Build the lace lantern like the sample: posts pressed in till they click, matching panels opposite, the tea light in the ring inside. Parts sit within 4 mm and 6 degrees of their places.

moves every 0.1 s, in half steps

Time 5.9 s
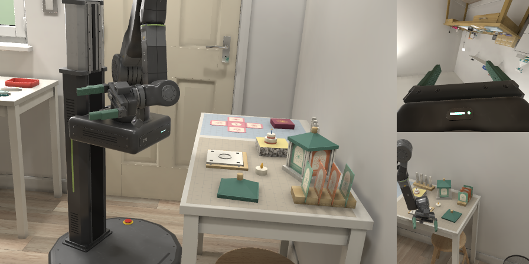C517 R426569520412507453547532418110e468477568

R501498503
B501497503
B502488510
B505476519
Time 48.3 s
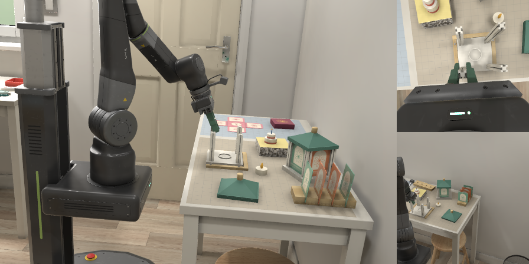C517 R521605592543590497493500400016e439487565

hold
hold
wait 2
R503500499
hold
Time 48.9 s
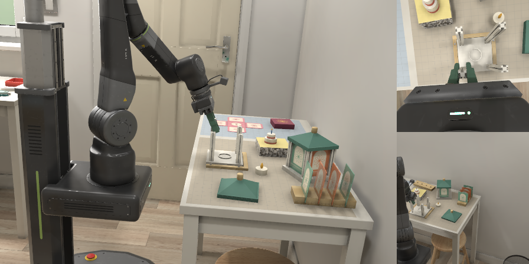C517 R521605592543590497493500400016e439487566

hold
hold
R500508500500502500500
R502516501500504500500
R502522501
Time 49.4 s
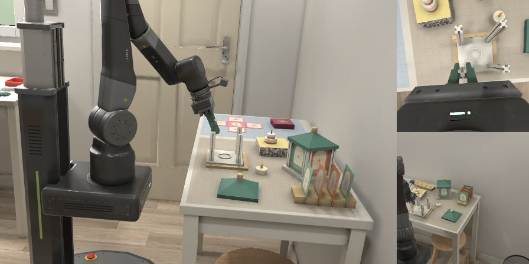C517 R522607592543590496491500400016e441487567

R501526498
R501526498
R503522499
R503518499
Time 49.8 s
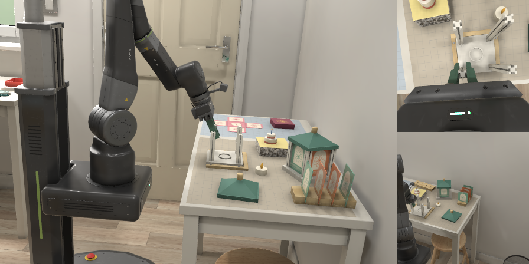C517 R522611592543590496491500400016e445487570

R503516499
R500504500
R500494500
R498492499
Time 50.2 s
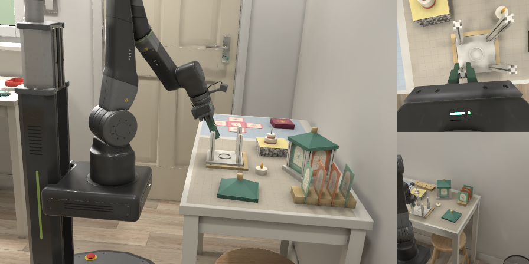C517 R522611592543590496491500400016e444487570

hold
hold
hold
R500500500500500500525
R500502500
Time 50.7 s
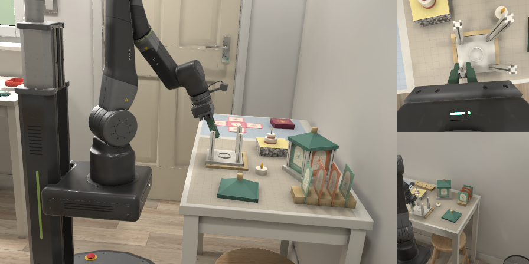C517 R522610592542591496491500400016e444487569

R501502498
hold
hold
R500500500
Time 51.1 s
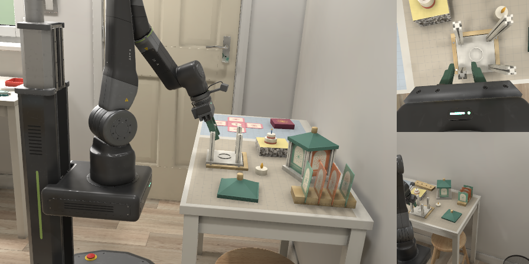C517 R522610592542591496491500400041e444487570

hold
hold
hold
R500468500
R501434498500502500480
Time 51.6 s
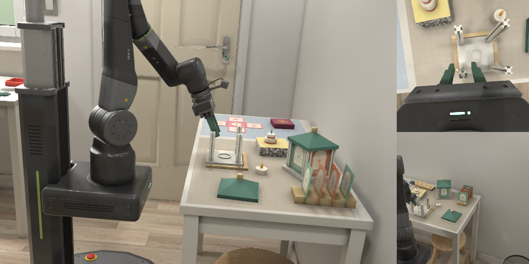C517 R522606592542590496491500400041e442487568

R504410489500506500500
R514406476501514503500
R535432453500524507500
R555468428503536511500
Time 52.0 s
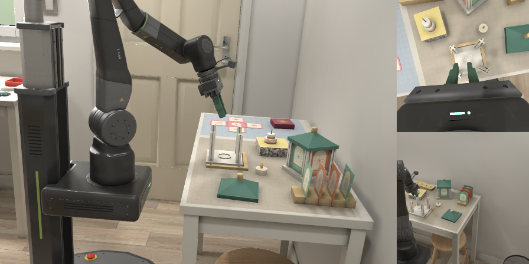C517 R527589584538592491477500403021e431487560

R568496410503546514500
R573510402503554514500
R573516402505558515500
R572516403508560514500
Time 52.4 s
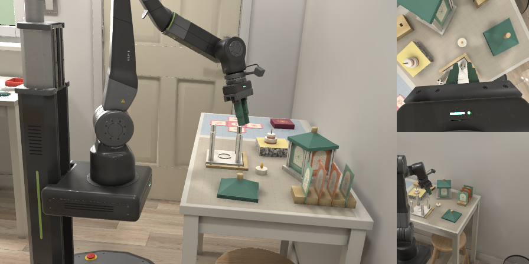C517 R542591564522596484441500419021e447488568

R569516404509562512500
R567516407512562512500
R569516408513560510500
R571514410512560507500
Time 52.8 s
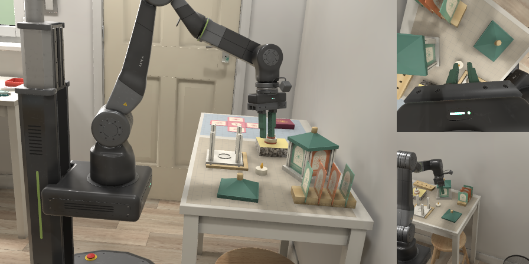C517 R558594544507599487411500454021e470492566

R572514408513560505500
R573514406514556504500
R575514407513552501500
R571512412512546500500
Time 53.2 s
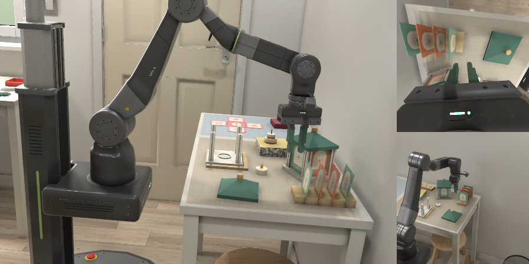C517 R574597524500600496400500494021e491502557

R556508431509532501500
R539504451505520499500
R519500476501510498500
R504500493
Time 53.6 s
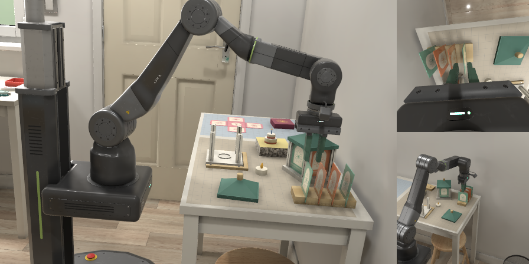C517 R582598515500600500400500508021e501509550

hold
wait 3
R498498503
hold
R496498502
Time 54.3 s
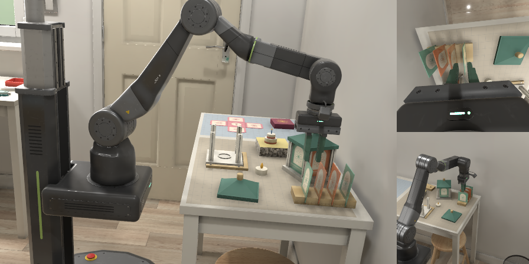C517 R582598515500600500400500507021e501509550

hold
hold
R495518501
R490536501
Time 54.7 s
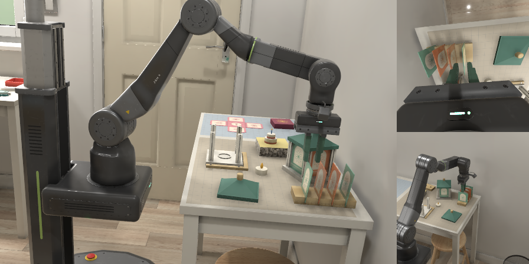C517 R581600515500600500400500507021e501509550

R488544500
R490542501
R492538502
R493530500
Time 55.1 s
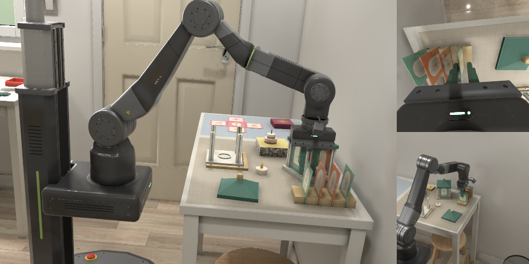C517 R579609515500600500400500507021e503510550

R495516501
R497504501
R499498502501500498500
R500498500501500498480
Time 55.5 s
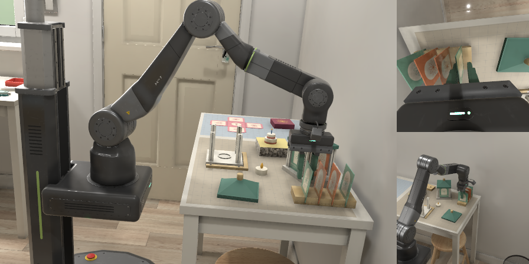C517 R579612515500600500400500507021e503511549

R497498501500500500500
hold
hold
R500498500
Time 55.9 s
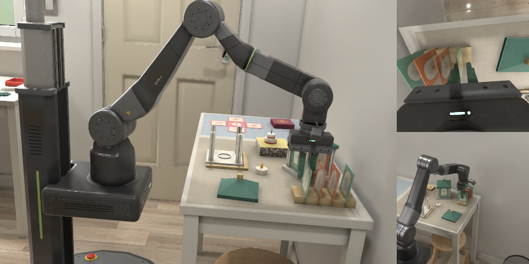C517 R579612515500600500400500507006e503511549

hold
hold
hold
hold
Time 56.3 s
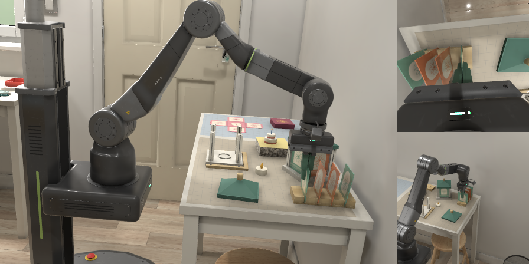C517 R579612515500600500400500507001e504511549

R497476501
R496450502
R487424513
R474414528
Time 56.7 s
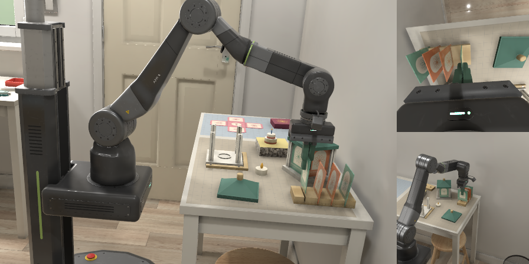C517 R578602516500600500400500507001e499507551

R453416551
R433430572
R422448584
R416462589
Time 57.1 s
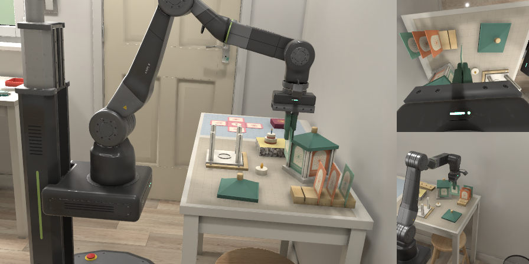C517 R565587530501600500400501507001e482497558

R414472593
R414478593
R414484593
R413484595
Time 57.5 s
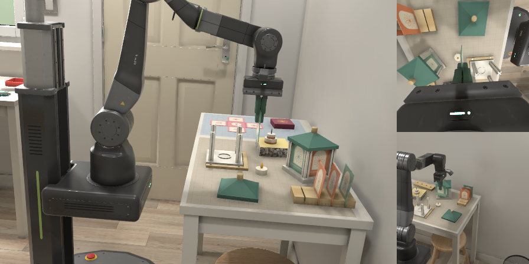C517 R546582550500600500400501507001e461490565

R413486595
R411488594
R414494593
R419502589
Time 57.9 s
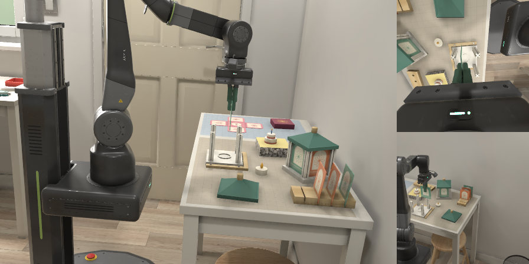C517 R527580571501600500400501507001e441487566

R438514568
R460522544
R480516521
hold
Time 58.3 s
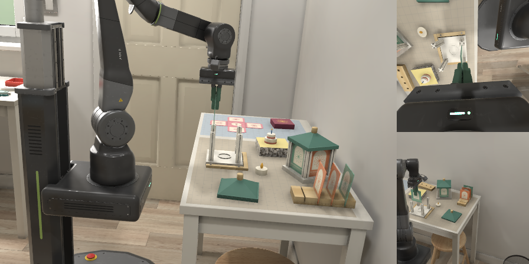C517 R517583581500600500400501507001e434487563

hold
hold
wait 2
R503502499
hold
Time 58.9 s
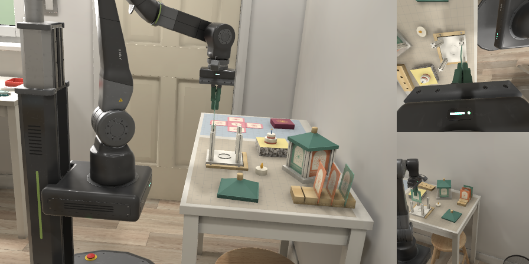C517 R518583581500600500400500507001e435487563

hold
hold
R497500498
R497502498
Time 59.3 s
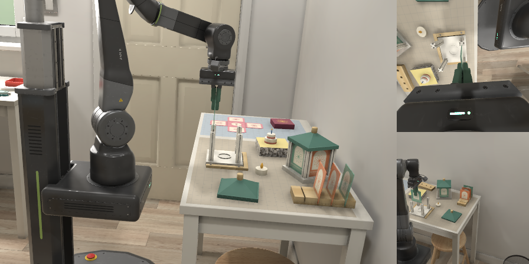C517 R517583581500600500400500507001e435487563

R497510498
R498520499
R500534500
R500548500
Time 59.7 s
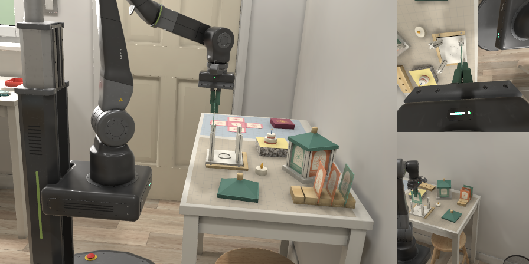C517 R517587581501600499400501507002e436487564

R499574497
R499582497
R499586495
R498586492501500503500
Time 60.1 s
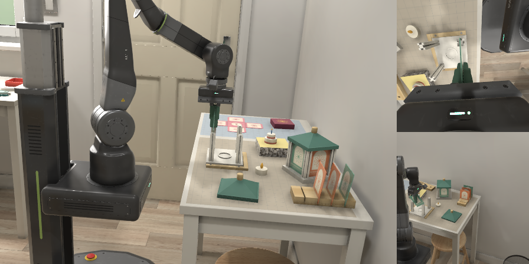C517 R518599582501600499400501507002e443487567

R497574493
R502502497500500500500
hold
hold
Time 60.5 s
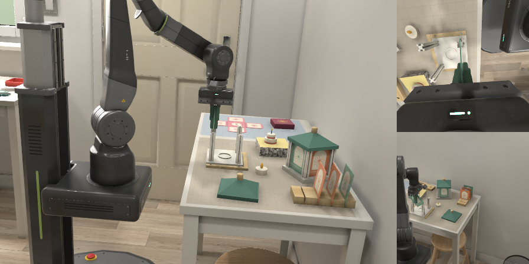C517 R518599582500600498400501507001e444487567

hold
R501504498
R501502498
R500500500
R500498500
R501488498
